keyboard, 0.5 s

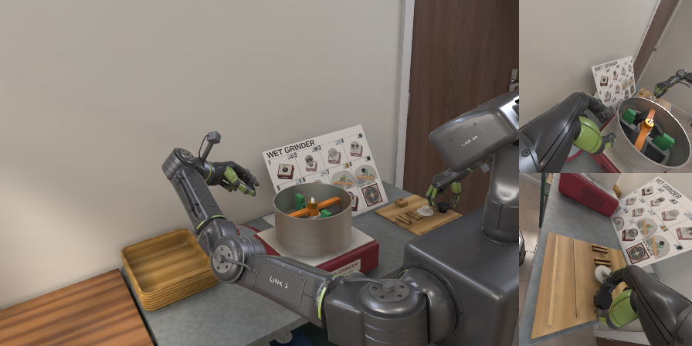R 564 716 1250, 0 100 -1, -100 0 9, 34, tips 15 21 124, 24 71 125, 6 71 125, -10 40 65, -22 39 59. L -59 486 1012, 74 67 -4, -6 0 -100, 27, tips 15 -26 124, 24 -67 126, 6 -67 125, -10 -40 66, -21 -39 60. Base. Camera 748, -3 40 92, 100 8 0

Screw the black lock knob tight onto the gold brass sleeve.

R> a4 r19 s2 x17 thumb 0 11 -4 index 0 -8 -2 middle 0 -7 -3 ring 0 0 -4 little 1 1 -3
